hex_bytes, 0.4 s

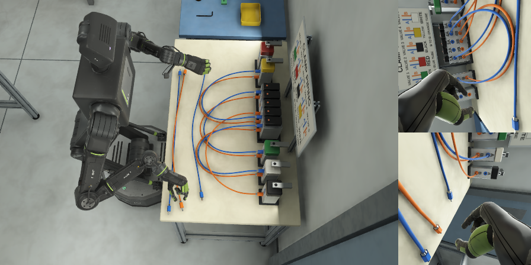R -102 1531 392, 10 62 -78, 99 -4 10, 13, tips 15 27 124, 15 66 125, 6 43 74, -10 40 66, -22 39 60. L 15 1481 1037, 55 62 57, -73 2 68, 13, tips 15 -27 124, 15 -67 125, 6 -43 74, -9 -40 66, -22 -39 59. Base. Camera 1607, -1 91 42, 100 1 0

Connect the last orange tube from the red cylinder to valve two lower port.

8207F584174D80A77DDCC800800800800800800800800800800800800800800800A0FAD281E5257E95A8DBE800800800800800800800800800800800800800800800800800800
